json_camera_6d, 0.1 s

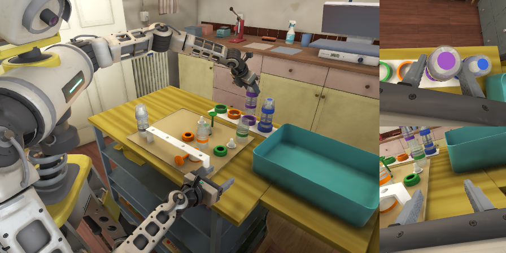R 101 160 767, 67 -23 70, 73 35 -59, 72. L 282 -168 1056, 56 46 69, 53 44 -72, 55. Base. Camera 603, -2 -85 -53
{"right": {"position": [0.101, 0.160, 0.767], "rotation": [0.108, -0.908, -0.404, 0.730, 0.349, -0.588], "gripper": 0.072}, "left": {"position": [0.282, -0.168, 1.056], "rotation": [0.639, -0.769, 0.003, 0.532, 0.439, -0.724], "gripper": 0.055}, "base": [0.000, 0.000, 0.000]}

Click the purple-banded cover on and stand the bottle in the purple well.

{"right": {"position": [0.100, 0.159, 0.767], "rotation": [0.108, -0.908, -0.404, 0.730, 0.348, -0.588], "gripper": 0.072}, "left": {"position": [0.284, -0.155, 1.068], "rotation": [0.616, -0.787, 0.033, 0.576, 0.422, -0.701], "gripper": 0.045}, "base": [0.000, 0.000, 0.000]}
